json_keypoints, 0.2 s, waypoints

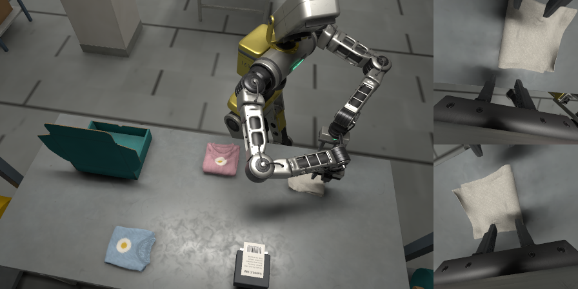R 416 -186 81, -9 6 -99, 90 43 -5, 40. L 368 -55 81, 2 -12 -99, -90 -43 4, 40. Base. Camera 462 -881 1207, -35 41 -84, 76 66 0
{"right": {"points": [425.9, -193.4, 200.4, 388.6, -198.7, 82.6, 442.5, -173.3, 79.5]}, "left": {"points": [366.3, -41.0, 199.8, 341.3, -68.2, 81.8, 395.4, -42.6, 79.6]}, "base": [0.0, 0.0, 0.000]}

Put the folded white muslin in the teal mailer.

{"right": {"points": [463.1, -205.4, 162.3, 425.7, -213.1, 44.7, 477.0, -183.0, 41.5]}, "left": {"points": [390.8, -75.8, 162.5, 366.1, -105.3, 45.0, 417.6, -75.0, 41.8]}, "base": [0.3, 0.0, 0.000]}
